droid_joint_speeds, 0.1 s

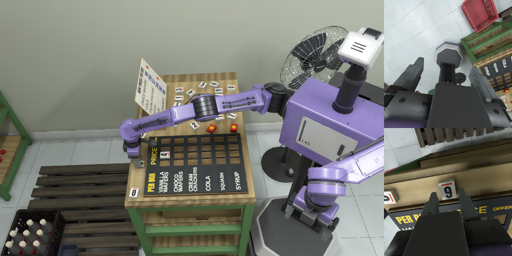R joints 106 27 -44 52 61 -74 10, 489 -650 57, 0 0 -100, -76 -65 0, 42. L joints 159 3 28 78 20 -102 58, 500 100 404, 0 0 -100, 0 -100 0, 94. Torso joints 786. Base. Camera 984 149 1262, -49 -45 -75, -64 77 -5

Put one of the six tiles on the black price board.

[-0.22, 0.07, 0.12, -0.18, 0.01, 0.06, 0.03, 0.56, -0.01, -0.01, 0.00, -0.01, 0.00, 0.00, 0.00, 0.00, 0.000, 0.000, 0.000, 0.00]
